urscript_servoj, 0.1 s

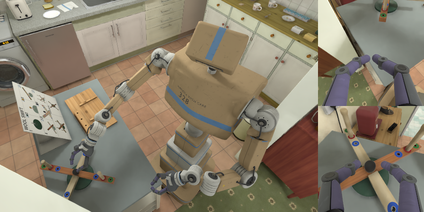R joints 42 25 -35 66 -18 -39 141, 668 -309 131, 81 2 -59, 2 -100 0, 40, tips 0 -29 146, 0 28 147. L joints 24 18 -29 105 -53 -47 142, 465 61 131, 55 -54 -64, -70 -71 0, 3, tips 0 10 146, 0 -9 146. Torso joints 611. Base. Camera 628 233 1100, -45 -40 -80, -67 74 1
servoj([0.7362, 0.4449, -0.6050, 1.1599, -0.3124, -0.6852, 2.4651]) # right
rq_move(173) # right
set_thumb([0.000, -0.029, 0.146]) # right
set_index([0.000, 0.028, 0.147]) # right
servoj([0.4165, 0.3085, -0.4981, 1.8248, -0.9288, -0.8149, 2.4744]) # left
rq_move(249) # left
set_thumb([0.000, 0.010, 0.146]) # left
set_index([0.000, -0.009, 0.146]) # left
set_torso([0.611])
set_base([0.000, 0.000, 0.0000])

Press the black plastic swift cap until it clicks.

servoj([0.7469, 0.4110, -0.6297, 1.0607, -0.2618, -0.6199, 2.4267]) # right
set_thumb([0.000, -0.028, 0.146]) # right
set_base([0.000, 0.000, 0.0002])
